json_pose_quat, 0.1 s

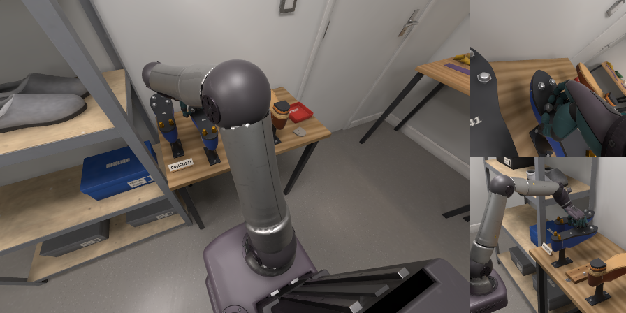R 606 44 168, 0 0 -100, 53 -85 0, 13, tips 18 27 106, 17 67 108, 7 43 74, -10 40 65, -22 40 57. Base. Camera 11 124 626, 56 -25 -79, -40 -91 0
{"arm": {"position": [0.606, 0.044, 0.168], "rotation": [0.000, 0.961, 0.278, 0.002], "gripper": 0.013, "thumb": [0.018, 0.027, 0.106], "index": [0.017, 0.067, 0.108], "middle": [0.007, 0.043, 0.074], "ring": [-0.010, 0.040, 0.065], "little": [-0.022, 0.040, 0.057]}, "base": [0.000, 0.000, 0.000]}

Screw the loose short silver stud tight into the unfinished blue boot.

{"arm": {"position": [0.606, 0.043, 0.168], "rotation": [0.000, 0.863, 0.505, 0.001], "ring": [-0.010, 0.040, 0.066], "little": [-0.021, 0.039, 0.059]}}
